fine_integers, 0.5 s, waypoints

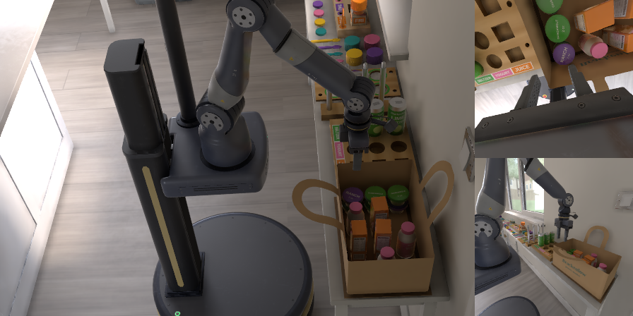R 417 -130 193, -1 0 -100, 0 -100 0, 50. Base. Camera 257 -1338 1468, -9 69 -72, 99 2 -11
41723,-13009,19253,-31393,67,176,4976,0,0,0

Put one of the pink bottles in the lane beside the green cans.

40902,-22882,15486,-31443,63,67,4676,-1,3,1
